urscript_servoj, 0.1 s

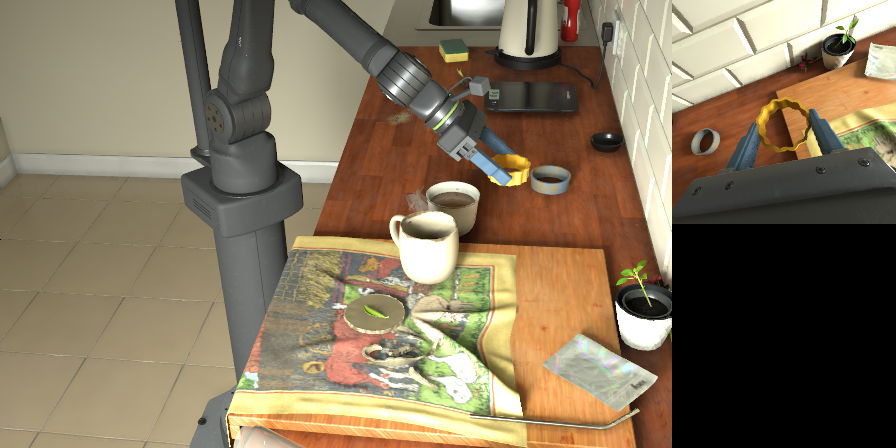R joints -5 27 85 -131 -33 -66, 679 149 179, 61 47 -64, 61 -79 0, 66. Camera 1564 -779 849, -71 47 -52, 58 81 -6
servoj([-0.0858, 0.4726, 1.4762, -2.2858, -0.5775, -1.1572])
rq_move(101)

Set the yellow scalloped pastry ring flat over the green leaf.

servoj([0.0011, 0.4592, 1.4887, -2.2638, -0.6081, -1.2027])
rq_move(124)
